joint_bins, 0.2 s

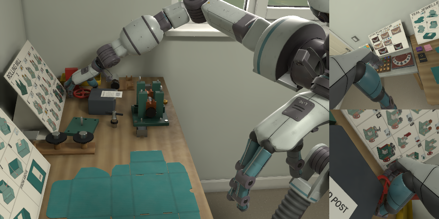R joints 51 100 -61 82 53 -27 34, 488 -961 26, -14 -41 -90, 94 -35 1, 92, tips 22 2 153, 34 115 155, 9 115 155. L joints 7 128 36 134 89 -58 72, 564 210 372, 0 0 -100, -100 0 0, 119, tips 21 14 152, 30 -130 154, 6 -130 154. Torso joints 463. Base. Camera 986 518 758, -48 -74 -47, -85 52 5

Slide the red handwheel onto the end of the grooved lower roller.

128 128 128 128 128 128 128 191 128 126 128 128 125 128 127 129 128 128 128 128 128 128 128 128 255 128 128 128 128 128 128 128 128 128 128 128 128 128
